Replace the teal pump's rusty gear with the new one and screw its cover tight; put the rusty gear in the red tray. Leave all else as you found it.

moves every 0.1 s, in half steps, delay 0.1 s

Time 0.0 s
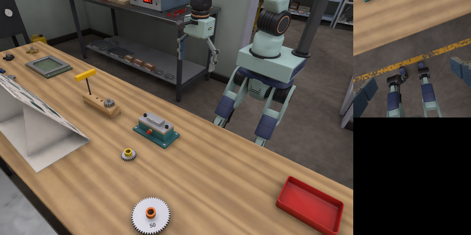C540 R520604461500600500425500566138e584491503

hold
B503498501
B511493502
B522485505
B533478507
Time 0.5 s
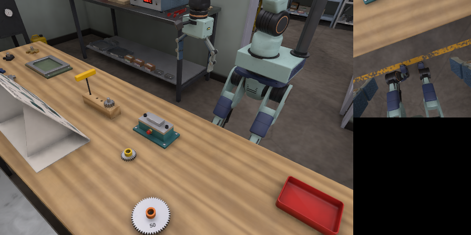C540 R515604459500600500425500566138e578491501

B540473508
B546470509
B549469511
B548469511
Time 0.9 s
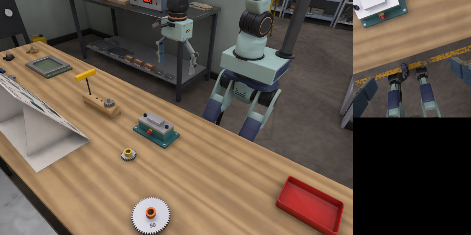C540 R494604450500600500423500563138e557491494

B546470510
B540473508
B532478507
B523485505
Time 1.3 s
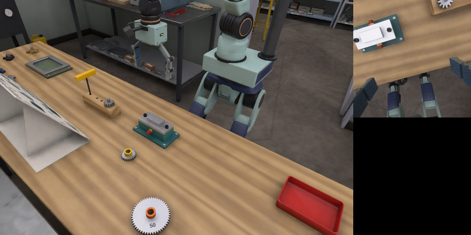C540 R477604442500600500421500562138e540491488

B512492503
hold
hold
hold
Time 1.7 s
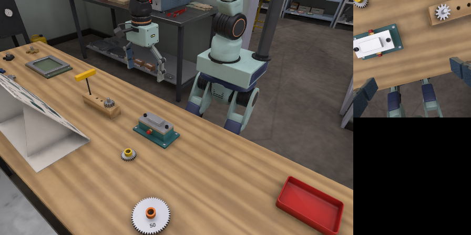C540 R472604440500600500421500561138e533491485

hold
hold
hold
R497500500
R488498499
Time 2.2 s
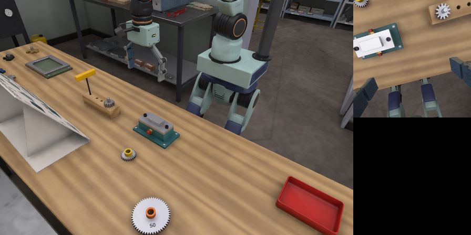C540 R472604440500600500421500561138e533491486

R470494497502498501500
R450490496504496501500e465512490
R431486497504494501500e448518492
R413484500503494500500e438524495
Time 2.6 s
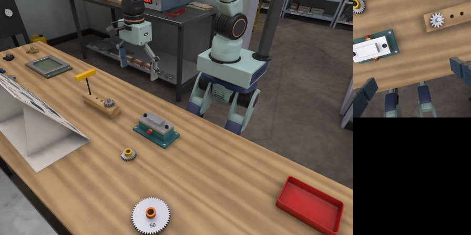C540 R464602439500600502419498559138e529493484

R401482506503494500500e428532497
R392482514e422536505
R388482526e422540515
R385480539e423542523
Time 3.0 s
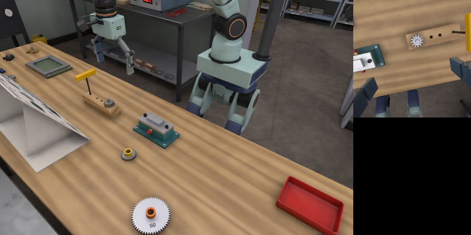C540 R442598441500600504417498556138e514499484

R392482550497502500500e430542531
R403484556496504502500e439540536
R420488557496506502500e450536537
R438488553496506502500e463530534
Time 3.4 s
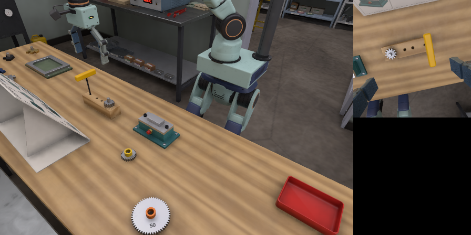C540 R420594452501600502419499558138e498509490

R454492543496506502500e475522526
R473496527e485512516
R490498510
hold
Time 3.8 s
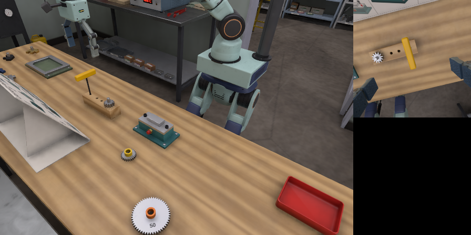C540 R411593460500600500421501561138e491515496

hold
hold
R502516501500500500460
R502532501500500500460
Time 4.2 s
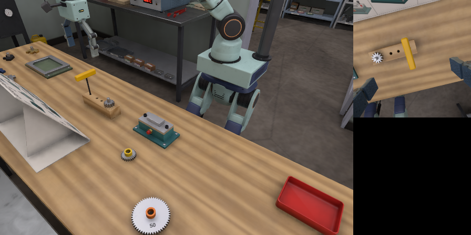C540 R411593460500600500421500561138e491514496

R500542500500500500460
R500540500500500500460
R502538501500500500460
R502534501502500501460
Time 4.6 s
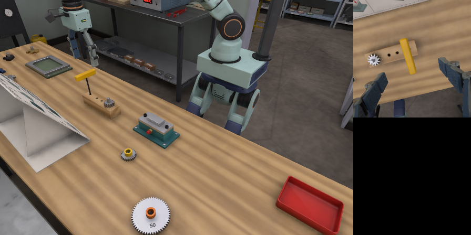C540 R411603460500600500421500561090e490516496

R502520501500500500460
R501506498500500500500
hold
hold
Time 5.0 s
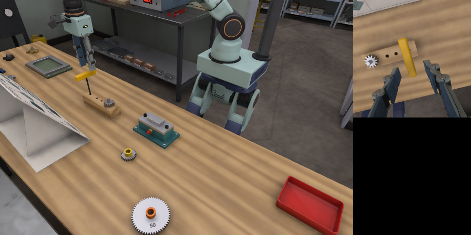C540 R412605460500600500421500561050e489516496

R492508484500498500500
R487516472
R489528476500498500500
R493534489
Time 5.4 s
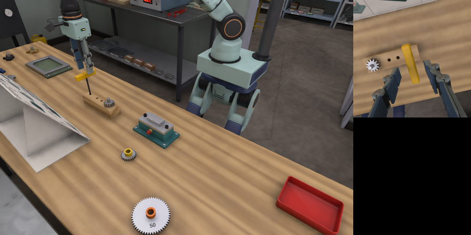C540 R410608457500600500420500560050e488519494

R497534498
R501532498
R500518500
hold
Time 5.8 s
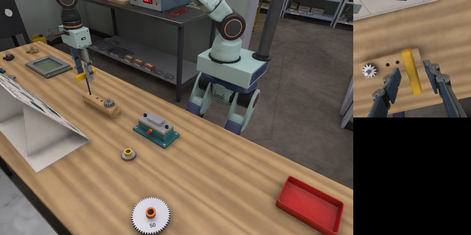C540 R409615456500600500420500560050e485522493

R500500500
R500500500500500500460
R500500500500500500460
R500500500500500500460
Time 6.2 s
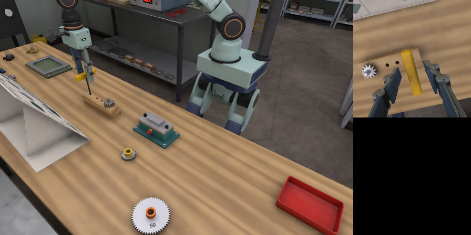C540 R409615456500600500420500560041e485522493

R500500500500500500460
R500500500500500500471
hold
hold
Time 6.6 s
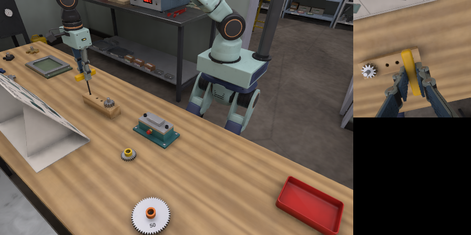C540 R409615456500600500420500560017e485522493

hold
R500478500
R500456500
R501436498
R507432495500506500500
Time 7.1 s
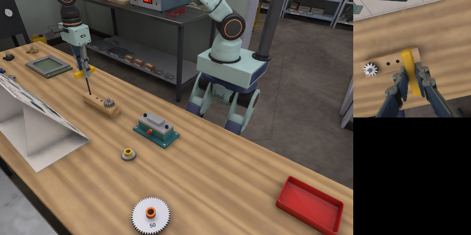C540 R409610456500600500420500560017e486520493

R529432482500528500500
R556434468498552499500
R583444453498574499500e561444487
R597456444500590500500
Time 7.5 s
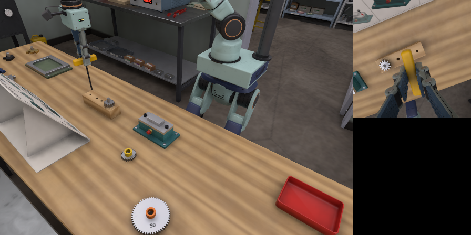C540 R416596452500600500434500575017e494513491

R601470442501596498500
R604478439500598497500
R605484438500600497500
R607490439500600497500
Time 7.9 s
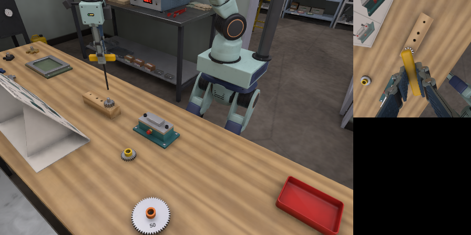C540 R440588438499600500508500600017e514499485

R607498439498600499500
R604504439498600499500
R592514448500588497500
R576524455500574497500
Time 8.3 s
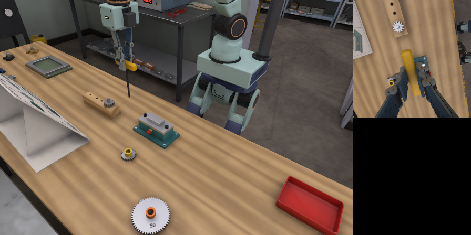C540 R464588424499600500574501568017e527494481

R551530471498550499500
R528530484500528500500
R511518493500512500500
hold
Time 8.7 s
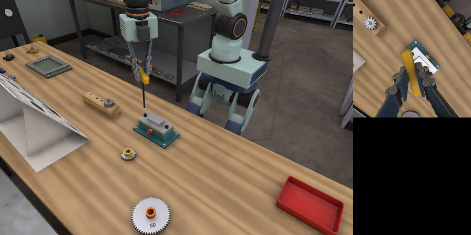C540 R473595419500600500591500540017e529494479

hold
hold
hold
R498512499500498500500e489502501
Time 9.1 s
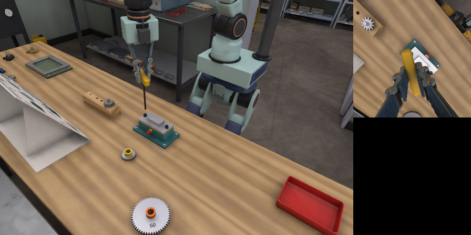C540 R473595418500600500592500540017e529494479

R497524498500496500500
R496524499
R500518500
R500516500
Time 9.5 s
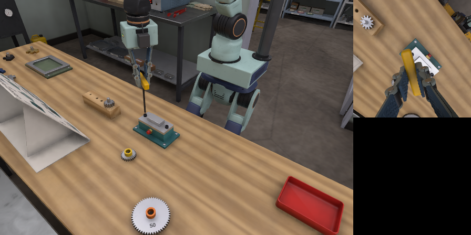C540 R473599418500600500591500541017e526495479

R500518500500496500500
R500512500500474500500
R500502500500446500500
R500502500500416500500
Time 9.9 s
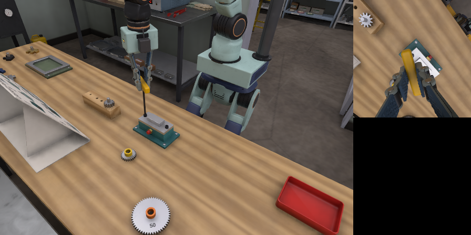C540 R473601418500600500584500554017e525495479

R498502499500394500500
R498502499500384500500
R500502497500382500500
R501502498500384500500
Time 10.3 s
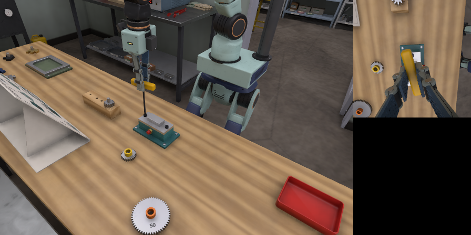C540 R473601418500600500532500595017e523496480

R501502498500384500500e482504516
R501502498500384500500
R501502498498384499500
R501502498498382499500
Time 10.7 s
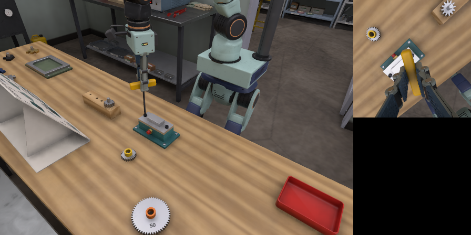C540 R473601418499600500448500586017e520496483

R501502498500384500500
R501502498500384500500e476508517
R501502498500384500500
R502502501498384499500
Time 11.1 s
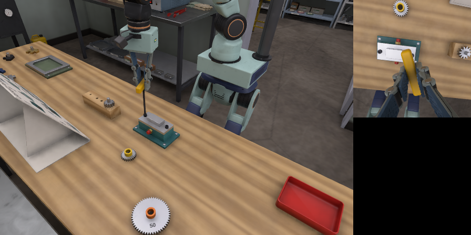C540 R473601418499600500400499503017e515498487

R502502501498384499500
R501502498500384500500
R501502498500382500500e467516520
R500502500500384500500
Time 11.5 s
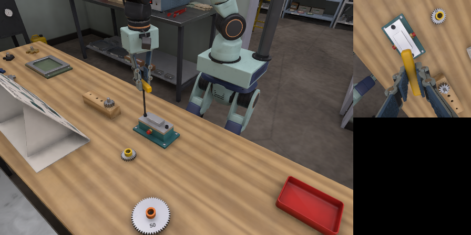C540 R473601418499600500434500425017e510500491

R500502500498384499500
R500504500498384499500
R500504500498386499500
R500504500498384499500e457528525
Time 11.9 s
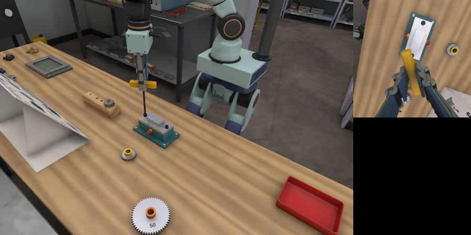C540 R473601418499600500505500400017e506502495

R500504500500388500500
R500504500498406499500
R500502500498430499500
R501494498
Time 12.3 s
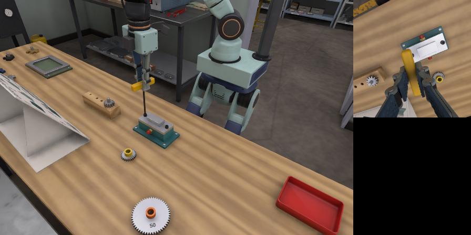C540 R473601418499600500575501434017e498508499

R501486498498502499500
R501480498498540499500
R500482500500572500500
R500488500501598498500
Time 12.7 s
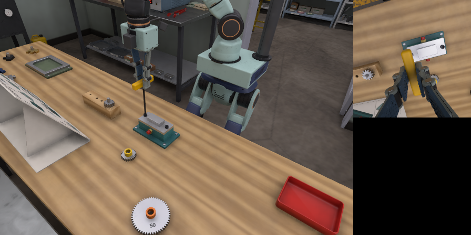C540 R473598418500600499571500430017e501506499

R500492500501612498500e533478480
R500492500500616500500e533480480
R500492500500618500500
R500496500500616500500
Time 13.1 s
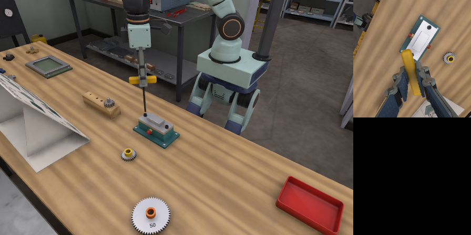C540 R473596418500600499495499400017e508501495

R500498500500616500500
R500500500501616498500
R500500500501618498500
R498500499500618500500
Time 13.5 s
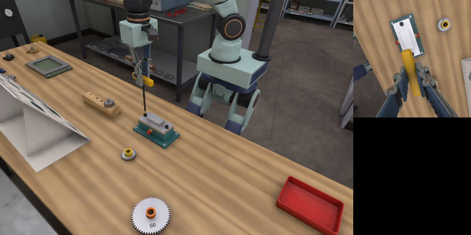C540 R473596418500600500419500441017e515498490

R498498499500616500500e518492486
R500498500500616500500
R500500500500616500500
R500500500500616500500
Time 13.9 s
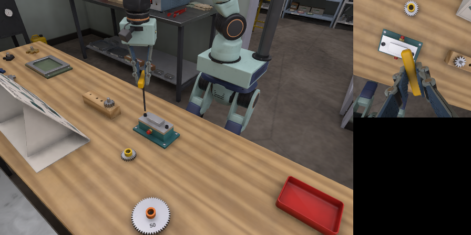C540 R473596418500600500403500525017e519496486

R500500500500618500500
R500498500498618499500
R500500500498616499500e509498492
R500500500500618500500
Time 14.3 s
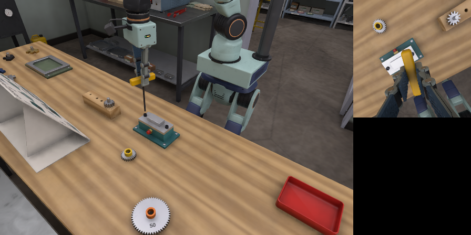C540 R473596418500600499459501591017e523495484

R499500502501618498500
R500498500500618500500
R499498502500616500500
R500500500500618500500
